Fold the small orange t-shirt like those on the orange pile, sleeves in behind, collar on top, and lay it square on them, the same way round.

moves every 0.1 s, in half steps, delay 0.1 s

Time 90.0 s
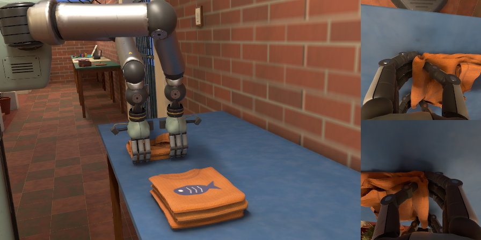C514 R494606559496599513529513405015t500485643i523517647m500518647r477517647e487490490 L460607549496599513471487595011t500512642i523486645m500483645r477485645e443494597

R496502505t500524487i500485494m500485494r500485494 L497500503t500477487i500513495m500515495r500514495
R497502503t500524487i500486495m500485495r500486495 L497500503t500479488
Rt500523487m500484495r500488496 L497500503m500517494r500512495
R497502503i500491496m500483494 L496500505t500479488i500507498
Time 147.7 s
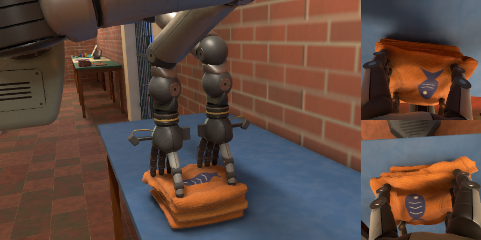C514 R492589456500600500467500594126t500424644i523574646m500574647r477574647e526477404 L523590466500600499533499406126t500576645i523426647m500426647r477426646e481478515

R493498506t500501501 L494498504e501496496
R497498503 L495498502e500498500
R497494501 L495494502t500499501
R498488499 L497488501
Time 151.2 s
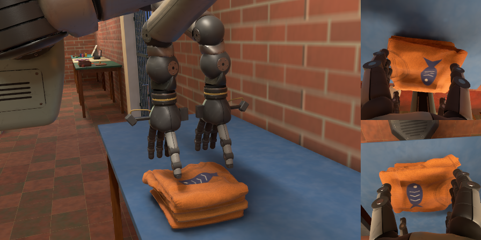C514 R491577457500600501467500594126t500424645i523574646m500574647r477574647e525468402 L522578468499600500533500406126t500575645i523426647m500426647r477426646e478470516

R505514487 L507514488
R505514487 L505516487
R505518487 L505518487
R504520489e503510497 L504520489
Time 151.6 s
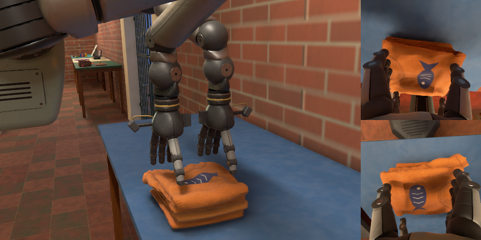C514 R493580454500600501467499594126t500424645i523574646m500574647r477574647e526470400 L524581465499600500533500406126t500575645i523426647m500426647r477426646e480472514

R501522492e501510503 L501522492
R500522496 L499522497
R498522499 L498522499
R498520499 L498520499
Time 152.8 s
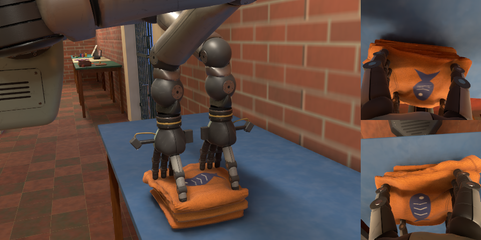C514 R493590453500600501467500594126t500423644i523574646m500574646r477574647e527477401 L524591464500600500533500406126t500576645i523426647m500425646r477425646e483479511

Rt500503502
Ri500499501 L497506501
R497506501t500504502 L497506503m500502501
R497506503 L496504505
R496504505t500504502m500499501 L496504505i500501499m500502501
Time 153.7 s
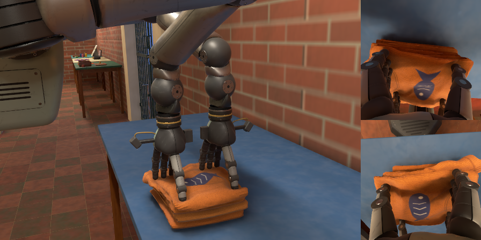C514 R493590454500600500467500594126t500423644i523572647m500573647r477574647e526477402 L524591465500600500533500406126t500578644i523427646m500427647r477427647e482479512

R492504510m500502499 L493504512r500499499
R492504510t500507503i500502500 L491504512t500496502m500499499r500498499
R492504510 L492504510i500500501
Ri500501499m500502499 L494504511t500496502
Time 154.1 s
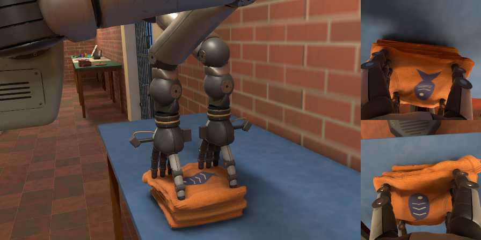C514 R492590455500600500467500594126t500423645i523574647m500573647r477574647e526477403 L523591466500600500533500406126t500577644i523426646m500428647r477427646e482479513

R495504507t500507502m500502499 L495502509t500496502m500499500r500499500
Ri500501499 Lt500495502m500498500
L495504507r500499500
hold
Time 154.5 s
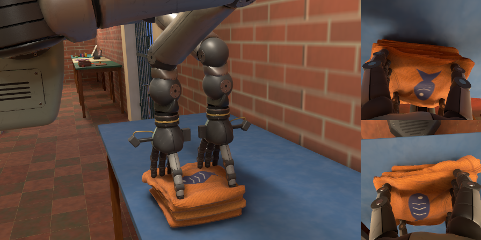C514 R492590456500600500467500594126t500425645i523574646m500574646r477574647e525477404 L523591467500600500533500406126t500576645i523426647m500426647r477426646e481478514

Lt500496502
hold
Rt500505502 L496502505
R495500502 L496500505
R495496502 L497496503
R497492503 L497492503
R497488503t500504502 L495488502
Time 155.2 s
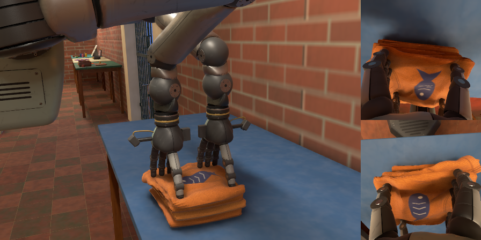C514 R492589456500600500467500594126t500426645i523574646m500574646r477574647e525477404 L523590467500600500533500406126t500575645i523426647m500426647r477426646e481478514

R497482501 L496482500
R498480499t500501501m500499500 L499480497r500501500
R499478497t500498499i500499500 L499478497t500502499
R497476497t500496498 L499476497
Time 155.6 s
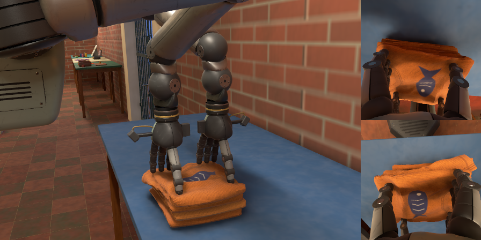C514 R492586457500600501467500594126t500429647i523575646m500575646r477574647e525475403 L523587468500600500533500406126t500573646i523426647m500426647r477426646e480476515

R499474497e494478498 L499472497
R499472497e495476496 L499472497t500502499
R498470499 L496470499
R499468497t500499500 L496468499
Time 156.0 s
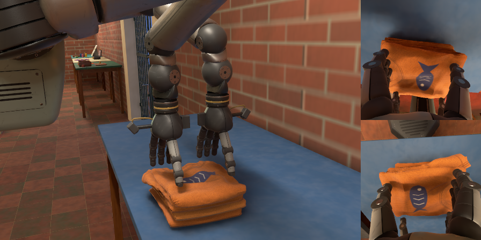C514 R492582457500600501467500594126t500426645i523573646m500574646r477574647e525470402 L523583467500600500533500406126t500575645i523426647m500426647r477426646e479473515

R504466491 L494464504
R505464482 L492460510e485470511
R510460474 L487458518
R514458463 L480456525500500500500
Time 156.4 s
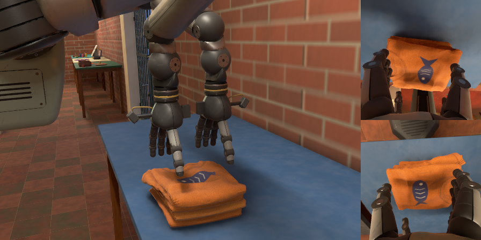C514 R492575455500600501467499594126t500424645i523573646m500574646r477574647e525466398 L522575468500600500533500406126t500576645i523426647m500426647r477426646e477468517

R518458453 L477454532
R520458448 L473454537
R523460445 L472458541
R524464443e502472432 L472462541
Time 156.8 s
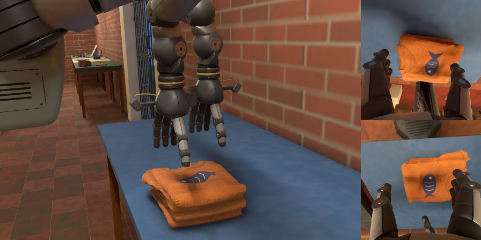C514 R496566447500600501467499594126t500424645i523573646m500574646r477574647e527459386 L518566475500600500533500406126t500576645i523426647m500426647r477426646e470461524

R524466443 L472466541
R523470445 L472470539
R521474444 L474474539
R523474445 L474474539
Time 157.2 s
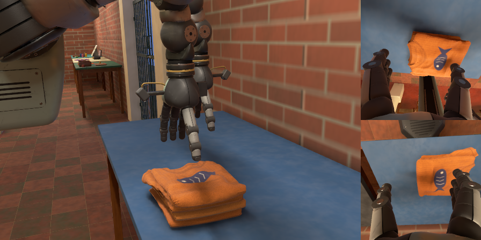C514 R502557434500600501467499594126t500424645i523573646m500574646r477574647e528454370 L512558485500600500533500406126t500576645i523426647m500426647r477426646e461457531

R523476445 L474476541
R522478442 L474480539
R522480442 L472482539
R522482446e484494436 L472482539e462490522
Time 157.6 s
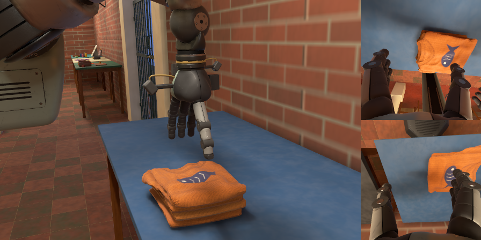C514 R508552421500600501467499594126t500424645i523573646m500574646r477574647e527453354 L507553494500600500533500406126t500576645i523426647m500426647r477426646e453455538

R522484448 L475484538
R519486450 L478488536
R518488451 L478490535
R518490458 L480490531
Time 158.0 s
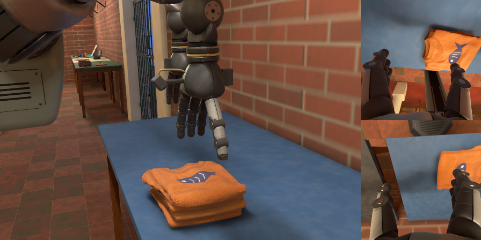C514 R513549410500600501467499594126t500424645i523573646m500574646r477574647e523453340 L502550502500600500533500406126t500576645i523426647m500426647r477426646e444454543

R517490461 L481492527
R513492466 L483494523
R511494470e485498473 L486496520
R509496478e486492480 L490496515
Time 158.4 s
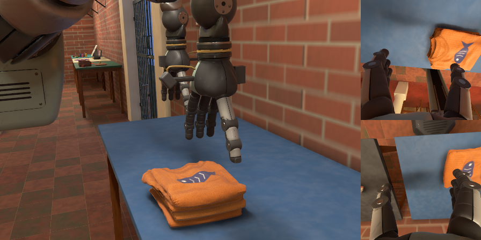C514 R517547401500600501467500595126t500424645i523573646m500574646r477574647e520455330 L498548508500600500533500406126t500576645i523426647m500426647r477426646e438454546

R503496486e493494491 L492498510
hold
hold
hold
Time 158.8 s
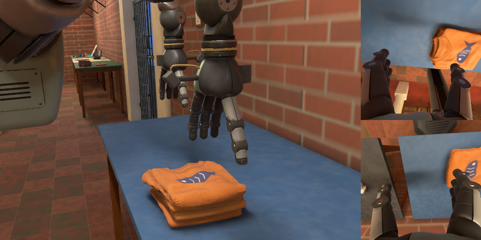C514 R518546398500600500467500594126t500424645i523573646m500574646r477574647e517454326 L497548511500600500533500406126t500576645i523426647m500426647r477426646e436454547

hold
hold
hold
hold
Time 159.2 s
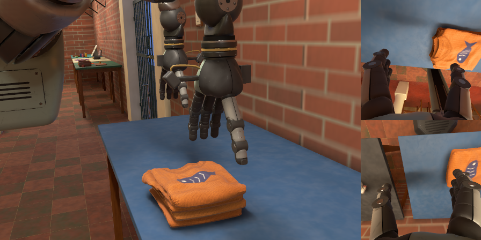C514 R519546398500600500467500595126t500424645i523573646m500574646r477574647e517453327 L497548511500600500533500406126t500576645i523426647m500426647r477426646e436454547

hold
L498498499
hold
hold
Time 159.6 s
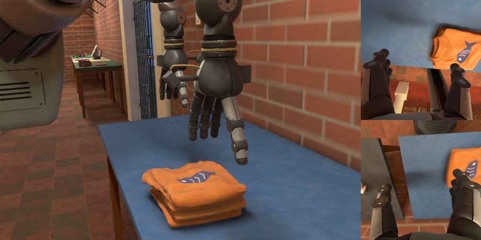C514 R519546398500600500467500595126t500424645i523573646m500574646r477574647e517453327 L497548511500600500533500406126t500576645i523426647m500426647r477426646e436454547

done
